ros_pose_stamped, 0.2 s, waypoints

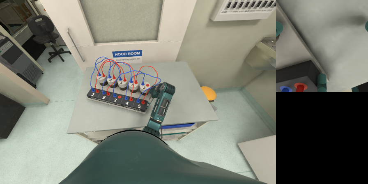R 485 -189 895, 2 8 -100, -98 -19 -4, 136, tips 0 -75 154, 70 40 153, -63 37 154. Base. Head -8 54. Camera 100 -16 1570, 58 -8 -81, -14 -99 0
pose: {position: {x: 0.4845, y: -0.1892, z: 0.8951}, orientation: {x: -0.770, y: 0.637, z: 0.018, w: 0.040}}
gripper: {position: 0.1356}
thumb: {thumb_x: 0.0000, thumb_y: -0.0748, thumb_z: 0.1540}
index: {index_x: 0.0697, index_y: 0.0402, index_z: 0.1530}
middle: {middle_x: -0.0633, middle_y: 0.0365, middle_z: 0.1543}
base: {forward: 0.0000, left: 0.0000, turn_left: 0.000}
head: {pan: -0.144, tilt: 0.950}

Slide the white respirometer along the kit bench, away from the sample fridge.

pose: {position: {x: 0.4932, y: -0.1709, z: 0.9035}, orientation: {x: -0.768, y: 0.639, z: 0.020, w: 0.049}}
gripper: {position: 0.1469}
thumb: {thumb_x: 0.0000, thumb_y: -0.0895, thumb_z: 0.1490}
index: {index_x: 0.0701, index_y: 0.0402, index_z: 0.1528}
middle: {middle_x: -0.0797, middle_y: 0.0460, middle_z: 0.1479}
base: {forward: 0.0001, left: 0.0000, turn_left: 0.000}
head: {pan: -0.139, tilt: 0.950}
